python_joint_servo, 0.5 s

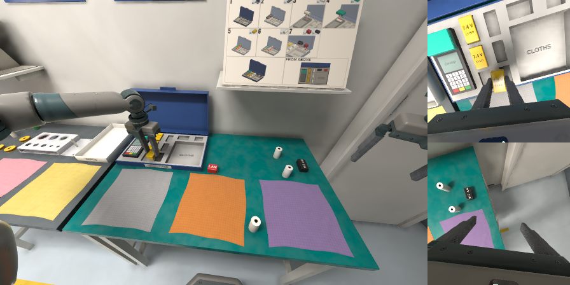R joints 107 78 -85 120 -85 103 -113, 479 -471 209, 15 -7 -99, -42 -91 0, 128. L joints 104 54 -111 101 97 -79 38, 602 352 62, 0 -1 -100, -13 -99 1, 35. Torso joints 590. Base. Head 6 40. Camera 139 8 544, 76 8 -65, 11 -99 0
right.servo_j([1.865, 1.365, -1.486, 2.097, -1.490, 1.797, -1.976])
right.gripper.move(0.128)
left.servo_j([1.818, 0.939, -1.935, 1.768, 1.686, -1.376, 0.664])
left.gripper.move(0.035)
torso.move(0.590)
base.move(0.000, 0.000, 0.000)
head.move(0.106, 0.699)

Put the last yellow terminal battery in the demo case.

right.servo_j([1.863, 1.366, -1.487, 2.098, -1.492, 1.795, -1.977])
left.servo_j([1.819, 0.985, -1.943, 1.733, 1.676, -1.384, 0.712])
left.gripper.move(0.025)
torso.move(0.591)
head.move(0.105, 0.697)
